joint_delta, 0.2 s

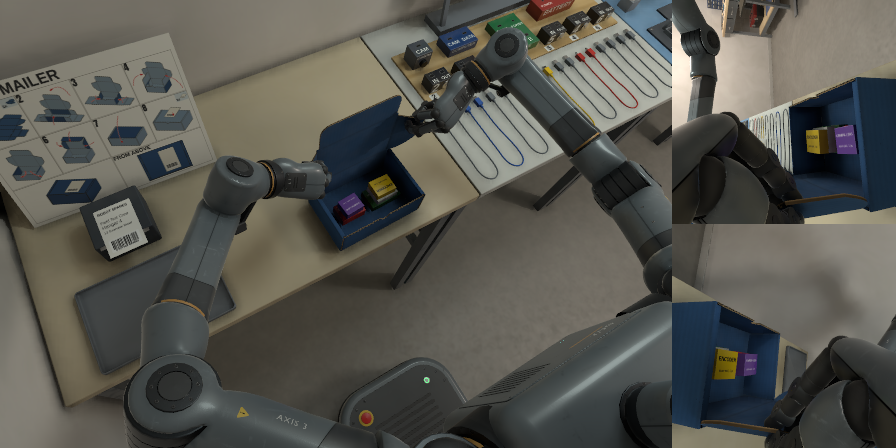R joints 41 44 -21 65 -74 87 41, 625 -171 1030, 52 48 -71, -69 73 -1, 1, tips 16 35 123, 24 48 124, 6 57 122, -14 43 56. L joints 79 66 -98 86 -14 44 27, 612 88 1026, 56 -43 -71, 61 80 0, 0, tips 17 -34 123, 24 -48 123, 6 -53 125, -13 -42 57. Torso joints 701. Base. Camera 213 315 1791, 34 -26 -90, -49 -87 7

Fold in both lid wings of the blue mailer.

R433519527611474412601499t503516494i499489495m500497499r500499500 L502534495583488385558500t502485495i500505497m500511494r500500500 B500500500
